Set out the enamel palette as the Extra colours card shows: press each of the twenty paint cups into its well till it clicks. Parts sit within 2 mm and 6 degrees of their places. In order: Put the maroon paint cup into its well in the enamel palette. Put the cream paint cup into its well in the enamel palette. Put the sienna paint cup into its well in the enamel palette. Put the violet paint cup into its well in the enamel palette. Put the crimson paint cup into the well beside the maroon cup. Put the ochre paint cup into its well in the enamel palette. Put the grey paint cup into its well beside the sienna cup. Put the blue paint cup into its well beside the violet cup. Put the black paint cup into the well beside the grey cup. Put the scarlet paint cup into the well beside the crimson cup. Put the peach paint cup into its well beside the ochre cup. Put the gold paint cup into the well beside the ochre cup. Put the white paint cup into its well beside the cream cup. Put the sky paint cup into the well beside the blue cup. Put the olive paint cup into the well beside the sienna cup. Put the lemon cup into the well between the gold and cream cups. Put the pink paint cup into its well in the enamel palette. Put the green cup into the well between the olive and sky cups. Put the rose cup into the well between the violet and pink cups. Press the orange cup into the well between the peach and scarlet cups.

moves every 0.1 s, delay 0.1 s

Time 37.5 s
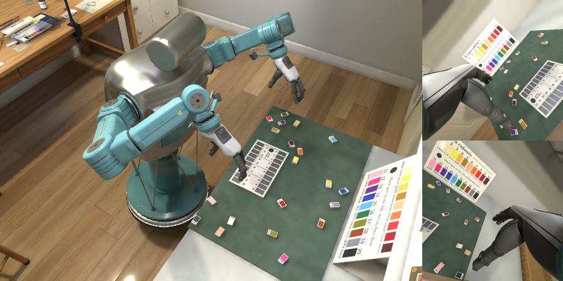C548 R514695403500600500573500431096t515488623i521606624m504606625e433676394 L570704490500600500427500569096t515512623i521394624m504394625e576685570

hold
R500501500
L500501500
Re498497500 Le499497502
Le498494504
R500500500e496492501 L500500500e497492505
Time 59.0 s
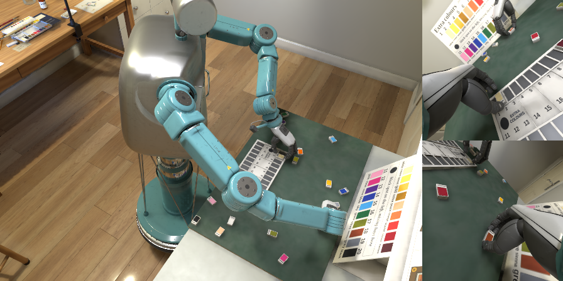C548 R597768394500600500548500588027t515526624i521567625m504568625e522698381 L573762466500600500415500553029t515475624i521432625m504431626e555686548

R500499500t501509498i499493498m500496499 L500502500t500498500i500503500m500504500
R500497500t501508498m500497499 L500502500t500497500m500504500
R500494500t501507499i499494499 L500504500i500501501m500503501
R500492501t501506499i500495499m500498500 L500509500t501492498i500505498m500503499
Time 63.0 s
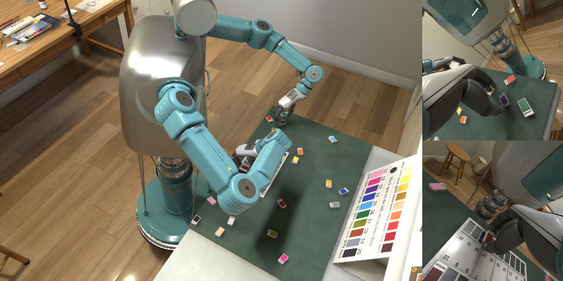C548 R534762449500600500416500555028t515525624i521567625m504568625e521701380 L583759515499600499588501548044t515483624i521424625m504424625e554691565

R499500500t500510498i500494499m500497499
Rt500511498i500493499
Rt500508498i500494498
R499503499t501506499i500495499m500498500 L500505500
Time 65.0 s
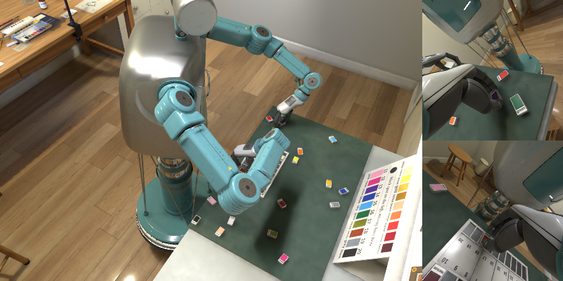C548 R533762449500600500415500553021t515530624i522566626m504564626e521701380 L582768516500600500589500546026t516472624i520431625m504431625e553695561

R500502500t501500500i500498500m500498500 L500496500t501483495i500512497m500508498
R500506500t500504499i500496499m500498499 L500493500t501486496i500509498m500506498
R500511500t501513496i500490497m500495498 L500491500t500489497i500507498m500505499
R500513500t500499500i500499500m500499500 L500490500t500492498i500505499m500504499
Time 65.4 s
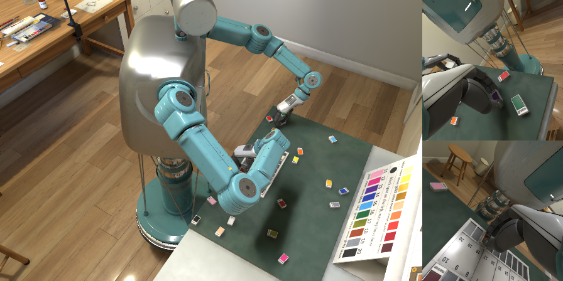C548 R533764449500600500415500553015t516532624i521561625m504562625e521701381 L582766516500600500589500546027t516473624i521431625m504431625e553695562

R499515500t499499501i500503501m500501501 L500490500
R498515500i500508502 L500491500t500490498i500506499m500505499
Rt499497501i500513503m500508503 L501492500t500488497i500507498
R499498500t499494501i500517503m500512503 L501494499m500505498
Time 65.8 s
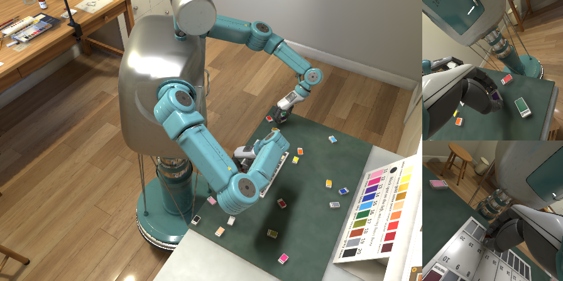C548 R533765449500600500415500553009t516532624i521554623m504558623e521702381 L582762516500600500589500546028t515474624i521431625m504431625e553693564

R499479500t499492501i499519503m500513503 L501496499
R499475500i500514502 L501497500t501489498
R499485500t500499500i500499500m499500500 Lt501487497i499507499
Ri501494499m500497499 Lt501486496i499508498m500506498
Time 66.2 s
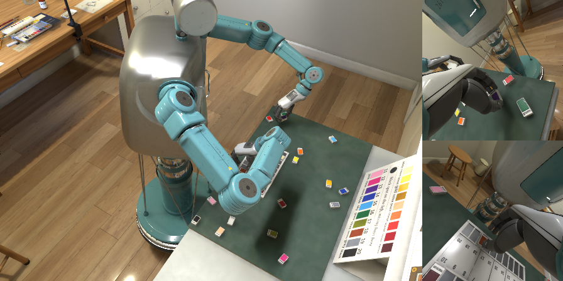C548 R533759449500600500415500553030t515526625i521572626m504570626e521700380 L582760516500600500589500546027t515474624i521431625m504431625e554692565

Rm500496499
Ri500497500 Lt501487497m500505499
R502499498500501500500t500496499i500504500m500504500 L498499498500502499500e501496499
R506498494501503500500t500491499i500509500m500509500 L494497493500506499500e501495497
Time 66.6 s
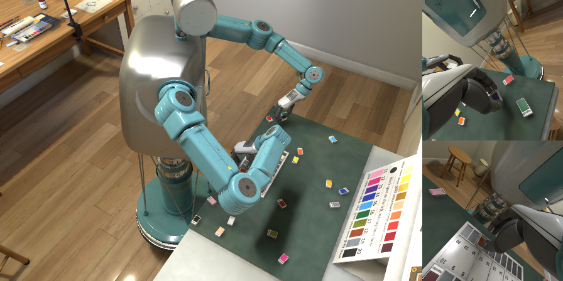C548 R533758449500600500415500553025t515527625i521567625m504567625e521699380 L582760516500600500589500546027t515474624i521431625m504431625e554692564

R513496486501506500500t500491500i500509500m500509500 L488496484500511500500e502496490
R523496476500511500500 L478496472500520500500i500507499e503498479
R531496468500515500500 L471496462500527500500t501488497e503498469
R535498464500517500500 L467498458500530500500t501489498i500506499e501499461
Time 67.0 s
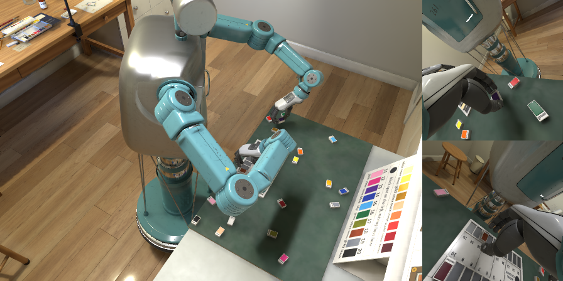C548 R537757445500600501419500558041t515519624i521575625m504575625e518697377 L579759511500600500594500535027t515474624i521432625m504431625e554690560

R536500463500518500500 L466501457500531500500t501490498i500506499m500504499
R536503463500518500500 L466503457500532500500t500492498i500505499
R535505463500517500500 L467505457500531500500t500493498i500504499m500503499e488513450
R534507464499517499500 L468507458500530500500t500494499i500503499e483516449
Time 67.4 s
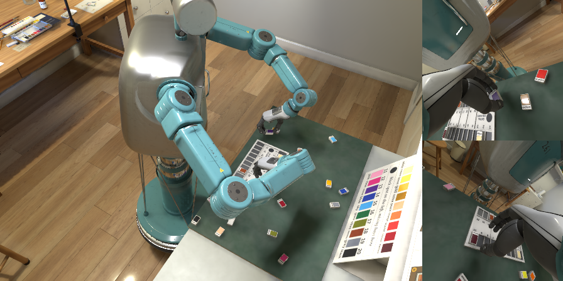C548 R551756430499600501436499577044t515517625i521576625m504576625e514694373 L565758494501600500600499492027t515474624i521431625m504431625e553690542

R530507468499515499500 L471508463500527500500t500495499e481511453
R521507477499511500500 L479508473500519500500t500492498i500504499
R513506488499506500500 L488506485500511500500t501490498i500505499m500504499
R506503496 L495503494t501488498i500506499
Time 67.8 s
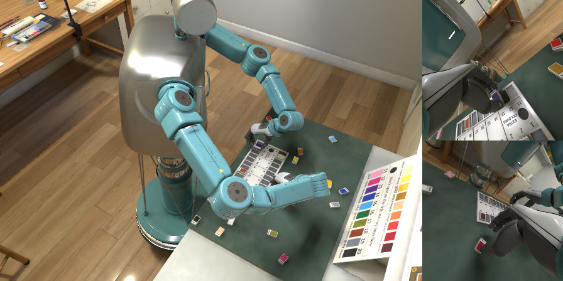C548 R565759415499600501456499590044t515517625i521576625m504576625e515694373 L551762477500600500587500450028t515475624i521431625m504431625e546695523

R502501499
R500500500500500499500 Lt500489497m501505498
Lt500492498i500505499m501504499
Lt500495499i500503499m500503499
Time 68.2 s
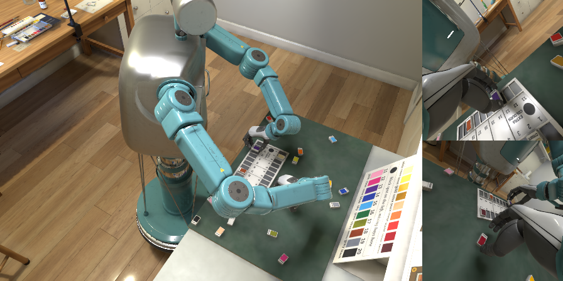C548 R566760414500600500458500591044t515517625i521576625m504576625e516694374 L550762475500600500585500447027t515474624i521431625m504431625e545695521

R499504500 L501503500500501500500t500496499
R499510499 L501507500501503500500
R499514500 L500509500t500493499e495508495
R500514500 L500508500e496509498
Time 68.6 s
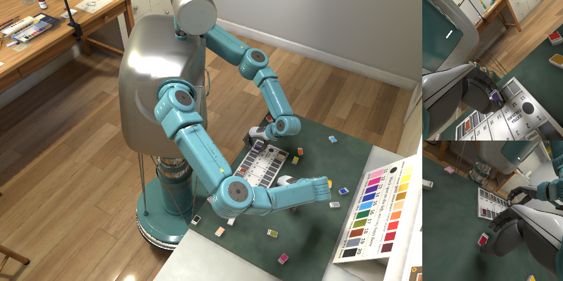C548 R566762413500600500458500591044t515517625i521576625m504576625e515695374 L550764475500600500584500445028t515475624i521431625m504431625e544696520

R500511501 L500506500t500497500i500501500m500501500e497506500
R500508500t501504500i500498500m500498500 L500503500t500501500i500499500m500499500
R500506500t501508500i500495500m500495500 Lt500502500
R500504500 Lt500502500i500498500m500497500
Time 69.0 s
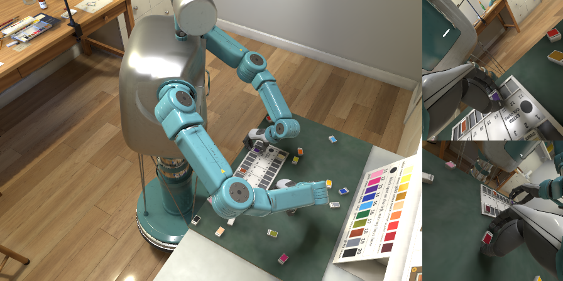C548 R566767414500600500458500591043t515518625i521576625m504576625e516697375 L550766475500600500583500445029t515475625i521431625m504431625e542699519

R500502500i500495500m500495500 Lt500502499i500497500m500497500
Rt499500500i500498500m500498500 Lt500504499i500496500m500494500
Rt500508498i500495499m500497499 L500494500t500503500i500498500m500494501
Rt501519495i499488497m500494498 L500486500t500498500i500501500m500500501
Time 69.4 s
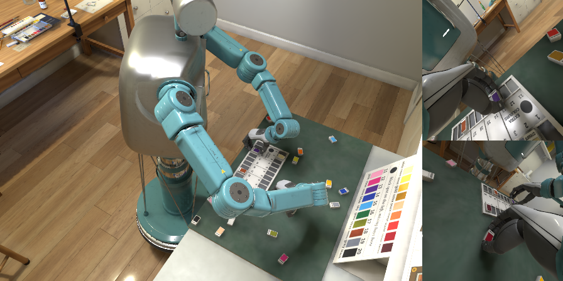C548 R566768414500600500458500591031t516524625i521571625m504571625e516697375 L550766475500600500583500445035t515478624i521428625m504429625e542699519

Rt503529490i499482495m500491497 L500487500t500491500i500507500m500509500
Rt502525491i499483495 Lt500489500i500511500m500512500
Rt502523493i500484496 L500500500t500497499i500501500m500501499
Rt502520494i500485496 L500502500t501486496i499508498m501504498
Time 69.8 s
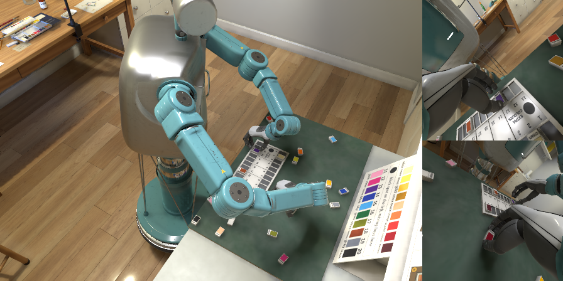C548 R566768414500600500458500591026t515528624i521569625m504570625e516697375 L550762475500600500583500445025t515473624i521433625m504433625e544697521

R500498500t501517495i500487497m500493498 Lt500499500i500502500m500503500
R500496500t501514496i499490498m500495499 L500502500t500494499i500506499m500504500
R500493500t501510497i499493498m500497499 L500506500t502484494i500512496m500507498
R500491500t500508498i499494498e500493497 L500511500t500502501i500500501m500501500
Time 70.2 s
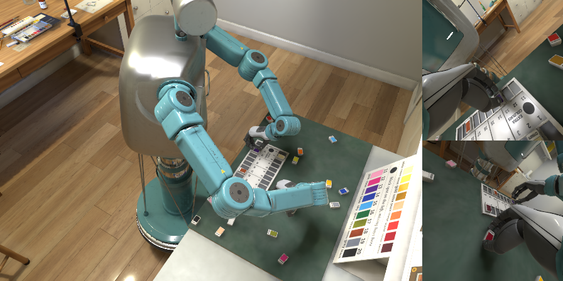C548 R566767413500600500458500591027t515528624i521569625m504570625e516697375 L550763475500600500583500445014t515467623i521438625m504437625e544697520

R500490500t500507499i500495499 L500513500t500497500i500502500m500502500
R500490500t501509498i500493499 L500514500t501491497i499506498m500504499
R501491500t501515496i500490498m501495499 L501515500t501485494i499509497m500506499
R502492500 L501514500t501487495i499508497
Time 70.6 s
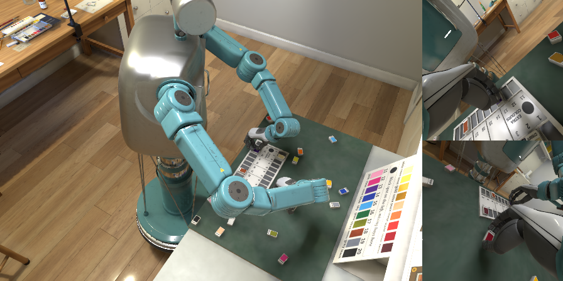C548 R566763414500600500458500591028t515526624i521569625m504569625e516695374 L550765475500600501583500444000t517458621i521445623m504441623e542698519

R501504499 L501500499500500500500t500493497i500504499m500502500
R501507499 Lt500504502i500498502m500496502
L501501500t499513504i501493503m500492503
Lt499514505i500492503m500492503
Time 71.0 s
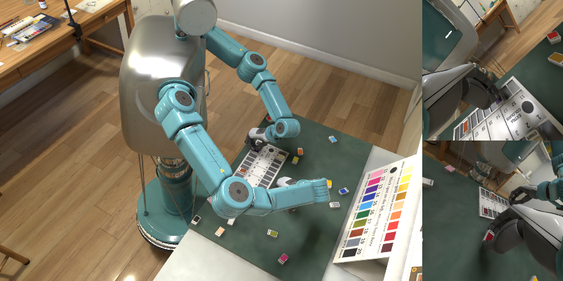C548 R566763413500600500458500591027t515527624i521569625m505570625e515695374 L550765475500600501583501444000t516455620i521445623m504445622e543698519

Lt499512503i501490503
R500499500t501512497i500492498 L501500500t499513503i500488502m500493502
R500497500t501510498i500493498m500496499 L501494500499500500500t500515502i501487501m500492501
R500494500 L500488501t500514502i500489501m500492501
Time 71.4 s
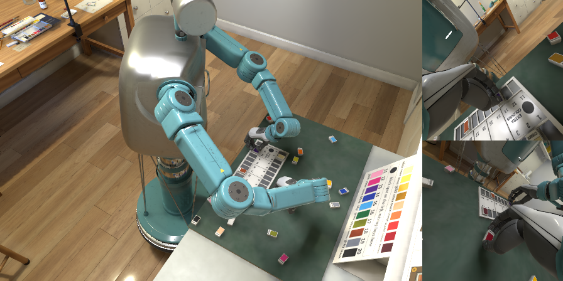C548 R566763414500600500458500591027t515527624i521569625m505570625e515695374 L550764475500600501583501444012t515465623i521438625m504438625e543698519

R500493500t501509498 L500484501499500499500t500504500i500498500m500498500
R500495500i499494499 L500487500t500498500i500503500m500501500
L500493500t500496499i500505499
Li500503500m500502500
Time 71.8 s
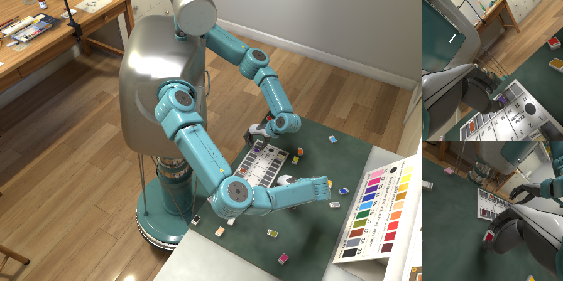C548 R566760414500600500458500591028t515526624i521568625m505569625e515694373 L550759475501600500583499444030t515476625i521430626m504432626e545696522

R500500500m500497499 Li500502500
Rt501509498i500495499
Rt501508498 L500500500t500502500i500498500m500498500
R498499502500498500500 L504498504500500501500t500508500i500492500m500492500
R495499506500494500500 L508497509t500510500i500490500m500490500
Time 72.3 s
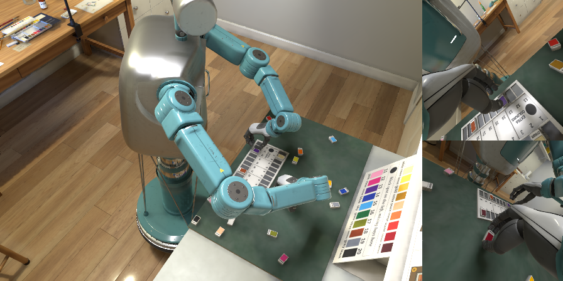C548 R566760414500600500458500591028t515526624i521569625m504569625e515694373 L550758475500600500583499444026t515474624i521433626m504433626e545696522

R489499512499488500500 L517497520
R484500518499483500500t501510498i500494498 L525497531t500504500
R481501522500480500500t501511498i500493498 L531498538e512493527
R480502524500478501500 L533501540e510493525
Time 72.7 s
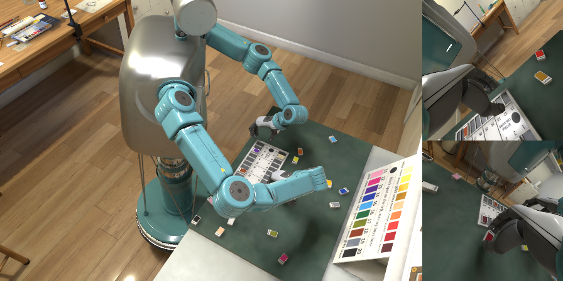C548 R561760419500600499441501581028t515526624i521569625m504569625e516694374 L558757485500600500583500444044t515483624i521424626m504424626e548695528

R480504523500478501500t501512497i500492498m500496499 L532504540e508495523
R481505522500478500500i499493499 L530506538
R485505517500483500500t501511498 L524506529
R490504512500489501500t501510498i499494499m500497499 L516506519
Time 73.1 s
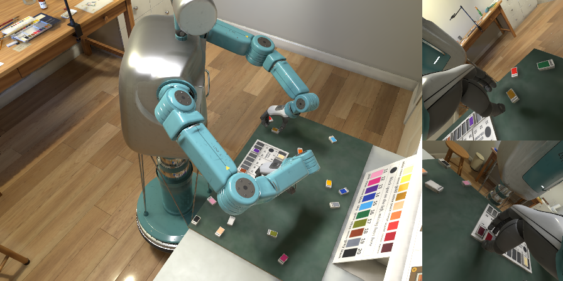C548 R553761429500600499419501559027t516527624i521569625m504569625e520696378 L572758501499600499583500444044t515483624i521424626m504423626e552693538

R495503505501495501500t500508498 L508504510
Rt500506499i500496499m500498500
R500500500500500500500t500505499i500497499
R500500500t500504499
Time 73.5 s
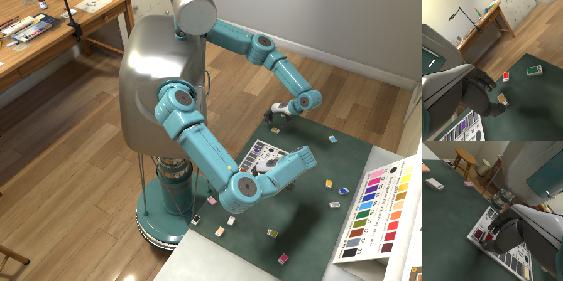C548 R551762431500600500415500553028t515526624i521569625m504569625e521698379 L575760505500600500583500444044t515483624i521424626m504423626e552693540

Rt500504499m500499499
R500501500 L500503499
R500504501t500506499m500498499 L500508499
R500507501500499500500t501509498i500495499m500497499 L499513500
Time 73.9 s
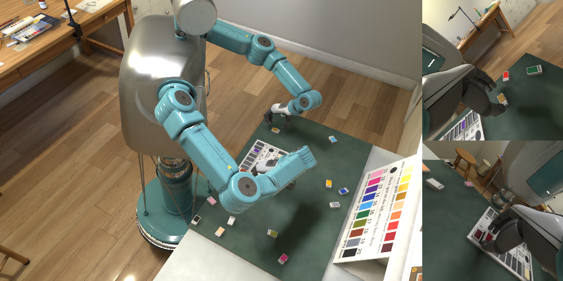C548 R551762431500600500415500553029t515525624i521569625m504569625e521698379 L575761504500600500583500444044t515483624i521424626m504423626e552693540

R500508500t501513497i500492498m500496499 L500514500
R500506500t501508498i500495499m500498499 L500513500
R500504500t500501500i500499500m500499500 L500510500
R500503500t500498500i500501500m500501500 L500507500t500495500i500505500m500505500
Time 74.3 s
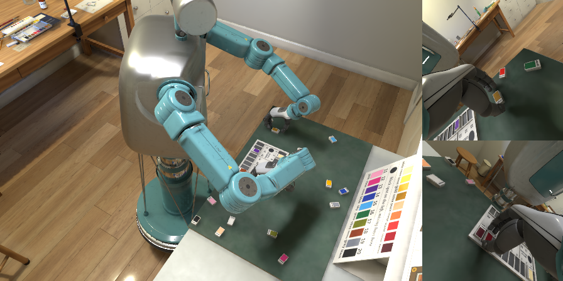C548 R551765431500600500415500552028t515526624i521569625m504569625e522699380 L574766504499600500583500444044t515483624i521424626m504423626e551696537

Rt500498500i500502500m500502500 L500505500t500494500m500506500
Rt500497500i500503500m500503500 Li500506500
Rt500497500i500503500m500503500 L500501500t500496500i500505500m500505500
R500497500t500495500i500503500m500503500 Lt500496500
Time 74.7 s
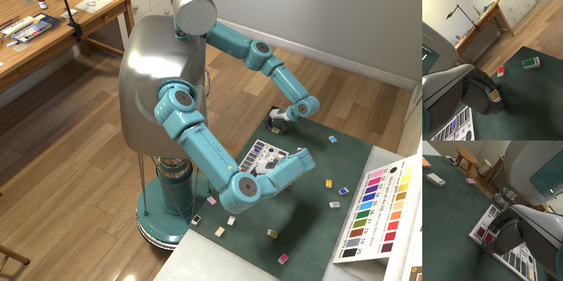C548 R551766431500600500415500552033t515523624i521571625m504572625e522699380 L575768504500600500583500444033t515478624i521429626m504429626e550697536

R500490500 Lt500494499i500505499m500503499
R500486500t500506500i500495500m500496500e500491496 Lt501482495i499512496m500506497
Rt500510500i500489500m500489500 Lt502474491i499517494m500509496
R499499500t500511500i500489500m500489500 Lt502477493i499515495m500508497
